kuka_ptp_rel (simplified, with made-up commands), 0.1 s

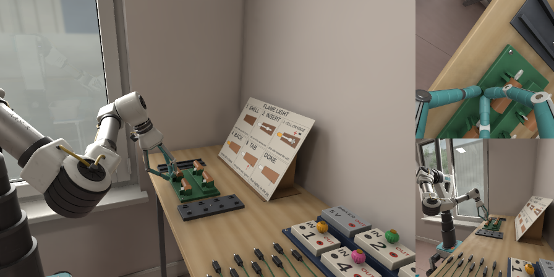R joints 45 29 -72 120 29 -94 68, 543 -22 38, 40 6 -92, 91 13 40, 3, tips 0 -13 199, 5 3 197, -5 3 197. Torso joints 363. Base. Camera 347 -911 492, 34 88 -33, 94 -35 0

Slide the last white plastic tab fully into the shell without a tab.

PTP_REL {A1 0.09, A2 -0.08, A3 0.05, A4 -0.25, A5 0.08, A6 0.10, A7 -0.12}
GRIP(0.0)
